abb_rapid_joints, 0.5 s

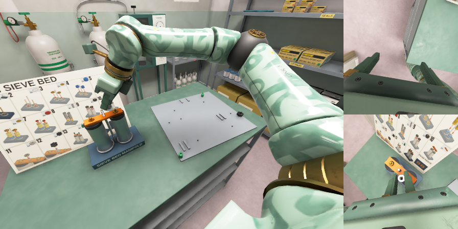R joints 118 35 -93 101 -103 74 -5, 551 -59 229, 32 43 -85, 79 -61 0, 18. L joints 157 74 -128 110 154 -126 77, 410 407 232, 0 0 -100, 0 -100 0, 110. Torso joints 276. Base. Head -34 40. Camera 162 -47 460, 63 -43 -65, -56 -83 0
T_ROB_R: MoveAbsJ [118.1,35.4,-93.3,101.4,-102.8,73.9,-5.1], vmax, fine, tool0;
T_ROB_R: g_MoveTo 18.0;
T_ROB_L: MoveAbsJ [156.7,73.7,-128.3,109.7,153.5,-126.4,77.5], vmax, fine, tool0;
T_ROB_L: g_MoveTo 110.0;
Set_torso [275.8];
Set_base [0.0,0.0,0.0];
Set_head [-34.3,40.2];

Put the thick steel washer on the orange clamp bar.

T_ROB_R: MoveAbsJ [117.3,30.9,-92.8,97.0,-103.1,73.2,-5.0], vmax, fine, tool0;
T_ROB_R: g_MoveTo 0.1;
T_ROB_L: MoveAbsJ [156.7,73.8,-128.3,109.7,153.6,-126.4,77.4], vmax, fine, tool0;
Set_base [0.0,0.1,0.0];
Set_head [-34.2,40.2];
